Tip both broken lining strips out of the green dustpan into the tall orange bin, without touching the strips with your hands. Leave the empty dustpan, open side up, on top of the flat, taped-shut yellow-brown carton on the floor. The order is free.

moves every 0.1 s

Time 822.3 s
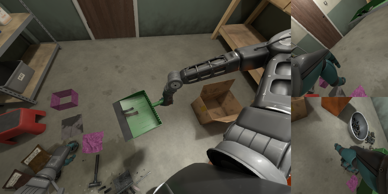C563 R532653325458581540528554420000t568594579i522538560m505538562r488541568e612551320 L410651242491598517499517401022t515479624i515427625m506456574r490459566e411573123 E462563

B495493411
R500500499498500501500 B496492412
B497492415
B497492418
R500499500499500500500 B497493423
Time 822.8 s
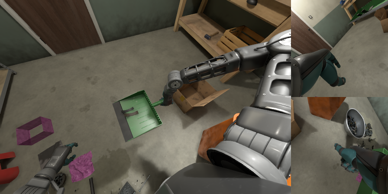C563 R532653325458582539528553420000t568594579i522538560m505538562r488541568e612551319 L410651242491598517499517401022t515479624i515427625m506456574r490459566e411573123 E462563

R500500498 B498493428
B499494434
B499495440
B499496447
B500496455
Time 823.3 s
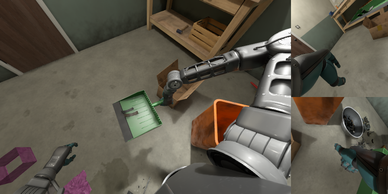C563 R532653325458582539529553420000t568594579i522538560m505538562r488541568e613551318 L410651242491598517500517401022t515479624i515427625m506456574r490459566e410573125 E462563

B500497464
B500497473
B500498483
B500499491
R499499500499500502500 B500500495
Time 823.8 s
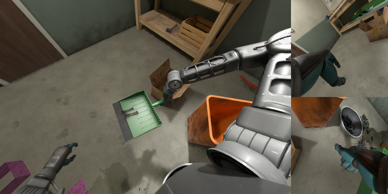C563 R532653325459582539529553420000t568594579i522538560m505538562r488541568e615551317 L410651242491598517500517401022t515479624i515427625m506456574r490459566e409573127 E462563

B500499490
B500498481
B500498471
B500497462
R501500500 B500496453
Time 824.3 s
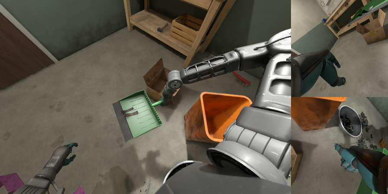C563 R532653325458582539528553420000t568594579i522538560m505538562r488541568e613551318 L410651242491598517499517401022t515479624i515427625m506456574r490459566e410573125 E462563

B501495445
B501494438
B501494432
B502493426
B502493421
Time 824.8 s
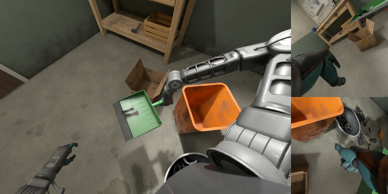C563 R532653325458582539528553420000t568594579i522538560m505538562r488541568e612551319 L410651242491598517499517401022t515479624i515427625m506456574r490459566e411573123 E462563

B502492417
B503492414
B504492412
B505492411
B505492411
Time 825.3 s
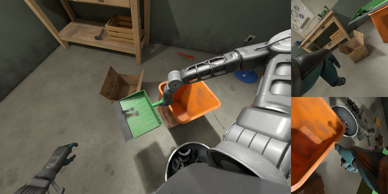C563 R532653325458582539528553420000t568594579i522538560m505538562r488541568e612551319 L410651242491598517499517401022t515479624i515427625m506456574r490459566e411573122 E462563

B505493412
B505494413
B506494416
B506494420
R499499500499500500500 B506495425
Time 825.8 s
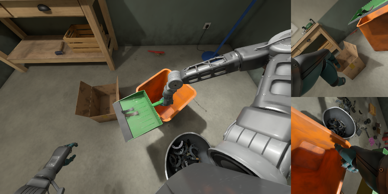C563 R532653325458582539528553420000t568594579i522538560m505538562r488541568e613551319 L410651242491598517499517401022t515479624i515427625m506456574r490459566e411573123 E462563

B505496431
B505497437
B504498444
B504498452
B503498460
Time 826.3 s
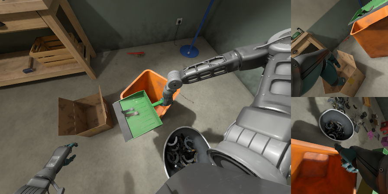C563 R532653325458582539529553420000t568594579i522538560m505538562r488541568e614551318 L410651242491598517500517401022t515479624i515427625m506456574r490459566e410573125 E462563

B503499469
B502500478
R499500499499500502500 B501500488
hold
hold
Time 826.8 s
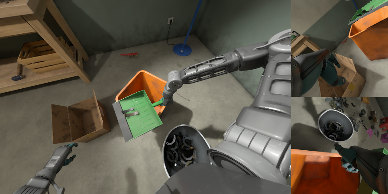C563 R532653325458582539528553420000t568594579i522538560m505538562r488541568e616551317 L410651242491598517500517401022t515479624i515427625m506456574r490459566e409573127 E462563

hold
hold
hold
R504498504499500500500
R510496509500501499500
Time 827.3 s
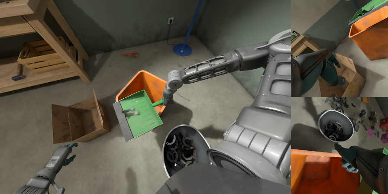C563 R533653326459582540529553420000t568594579i522538560m505538562r488541568e616551317 L410651242491598517500517401022t515479624i515427625m506456574r490459566e409573127 E462563

R518493518501501498500
R525491526501502497500
R532489533502502495500
R537487537502503494500e524516482
R538487538503503494500e515501486
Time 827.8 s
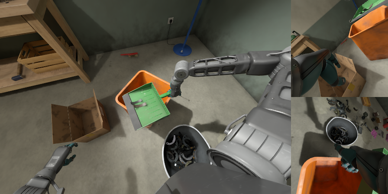C563 R548648341468584544531553421000t568594579i522538560m505538562r488541568e627557310 L410651242491598517499517401022t515479624i515427625m506456574r490459566e409573127 E462563

R539487539503503493500
R540487540503503493500
R540486540502503493500
R539486540503503493500
R539487539503503493500e497486498
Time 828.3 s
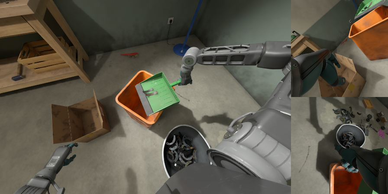C563 R568642361481584551535554423000t568594579i522538560m505538562r488541568e628549307 L410651242491598517500517401022t515479624i515427625m506456574r490459566e409573127 E462563

R539487540503503493500e496489500
R539487539503503493500
R535486538503502493500
R528485536503501493500
R513484532504499492500e487496510
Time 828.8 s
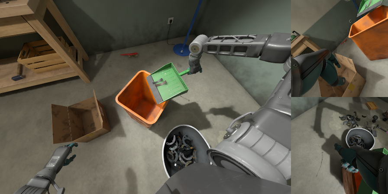C563 R586635380495583556540553425000t568594579i522538560m505538562r488541568e626547308 L410651242491598517500517401022t515479624i515427625m506456574r490459566e409573127 E462563

R497482527505496490500
R477480522506492489500
R463479518507490488500
R455479515507488487500
R453479513507488487500r500500496
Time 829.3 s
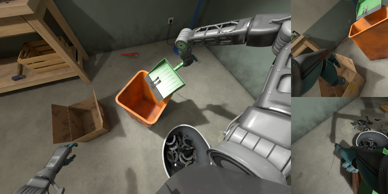C563 R572624390503575566562550440000t568594579i522538560m505538562r488541567e609537316 L410651242491598517500517401022t515479624i515427625m506456574r490459566e409573127 E462563

R453479511507487488500
R454480508507487489500m500501495
R456482503508487490500e461488506
R456483499509487490500e473499507
R457484495510487490500r500500496e482507508
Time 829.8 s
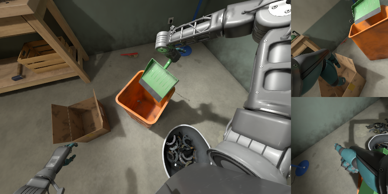C563 R548615393502563578583542464000t568594579i522538560m505537561r488540567e588530320 L410651242491598517500517401022t515479624i515427625m506456574r490459566e409573127 E462563

R458485493510487491500e481505506
R458486492510486491500e479503505
R458486492510486491500m500502495e480506506
R463487493509488492500r500500496e482508506
R468489494508490494500e482504503
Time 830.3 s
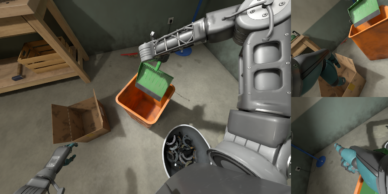C563 R528608389493549587594532490000t568594579i522538560m505537561r488539565e578533323 L410651242491598517500517401022t515479624i515427625m506456574r490459566e409573127 E462563

R477492496506492495500e485502501
R485494497504495497500r500501496e491502501
R493497499501497499500e497504502
R498498500500499500500m501502495r500501496
R501500500
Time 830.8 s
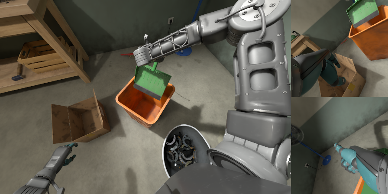C563 R522606388489544589596528498000t568594579i522538559m505537560r488539564e574534324 L410651242491598517500517401022t515479624i515427625m506456574r490459566e409573127 E462563

hold
R500500500499500500500m500502495r500501496
R502500500498501500500
R507501501497502501500
R515502503495504504500r500501496
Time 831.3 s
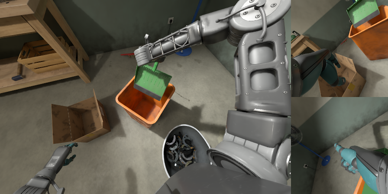C563 R524606388490545589596529496000t568594579i522538559m505536559r488538563e575534324 L410651242491598517500517401022t515479624i515427625m506456574r490459566e409573127 E462563

R523504505493507506500
R531506507491510507500
R537507508489512509500m500502495r500501496
R541508508488513510500
R543509508487513510500
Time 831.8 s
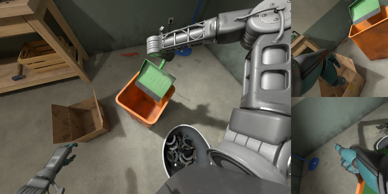C563 R541610391499558581588539473000t568594579i522538559m505536559r488538563e588536323 L410651242491598517500517401022t515479624i515427625m506456574r490459566e409573127 E462563

R544509507488513510500e536515496
R544511505488514511500e536517495
R544513501489514512500e538518492
R544516497490513513500e540520489
R545520492491512514500
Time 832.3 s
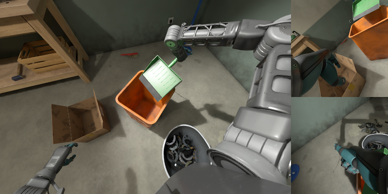C563 R564618392504572569570547447000t568594579i522538559m505536559r488538563e606545320 L410651242491598517500517401022t515479624i515427625m506456574r490459566e409573127 E462563

R546523489491512514500
R546524486491512515500
R545524485492512515500
R536523483493511514500
R523521479493508513500
